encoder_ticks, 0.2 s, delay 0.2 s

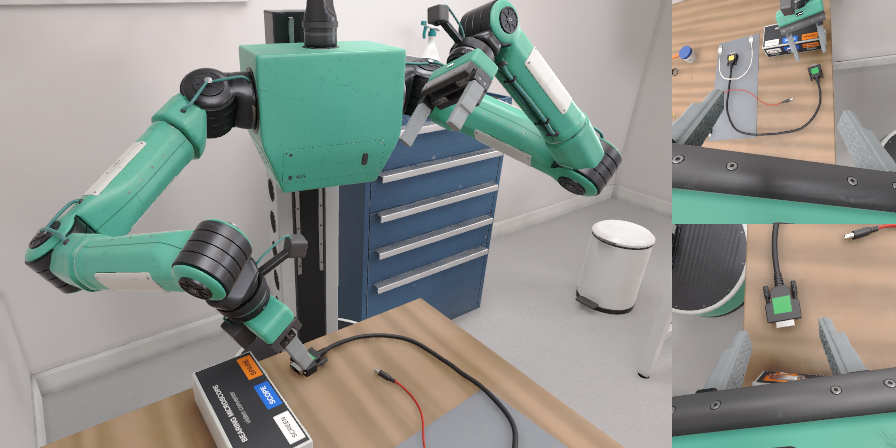R joints 51 44 -44 97 -88 100 -69, 565 -229 58, -19 43 -88, 92 40 0, 65. L joints 71 28 -38 128 -104 90 -8, 487 26 332, 39 -67 -64, -90 -11 -43, 110. Torso joints 568. Base. Camera 1109 -355 521, -84 31 -43, 35 94 0
2631,2551,1553,3154,1047,3187,1262,65,2856,2371,1618,3499,866,3068,1957,110,568,0,0,2048

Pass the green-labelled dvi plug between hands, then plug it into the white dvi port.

2616,2547,1544,3155,1035,3172,1253,65,2856,2371,1618,3499,866,3068,1957,110,568,0,0,2048
